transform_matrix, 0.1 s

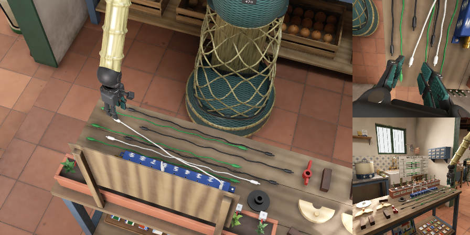R 711 -463 895, 0 -2 -100, 93 -36 1, 44. Base. Camera 1556 -59 2308, -51 -10 -85, -18 98 0
matrix: 0.361 0.933 0.000 0.711 0.933 -0.361 -0.021 -0.463 -0.020 0.007 -1.000 0.895; gripper: 0.044
base: 0.000 0.000 0.000

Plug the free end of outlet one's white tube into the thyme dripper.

matrix: 0.352 0.936 -0.015 0.711 0.935 -0.352 -0.030 -0.462 -0.033 -0.004 -0.999 0.883
